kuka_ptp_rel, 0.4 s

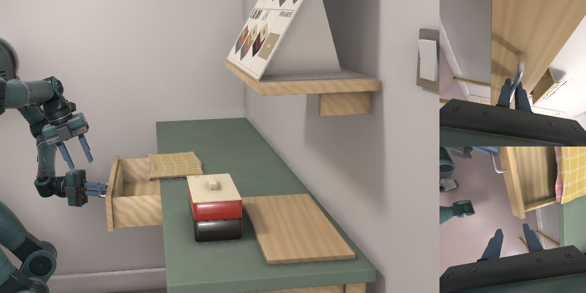R joints 90 68 -100 143 -115 77 -10, 346 -216 871, 31 5 -95, 95 -5 31, 42. L joints 28 28 -98 95 -76 -64 27, 393 0 715, 90 -43 0, 0 0 100, 10. Torso joints 332. Base. Camera 478 -1768 1281, 16 96 -24, 99 -17 -2

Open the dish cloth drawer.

L: PTP_REL {A1 -0.85, A2 0.26, A3 -0.28, A4 0.80, A5 -0.60, A6 -0.73, A7 -0.56}
L: GRIP(0.4)
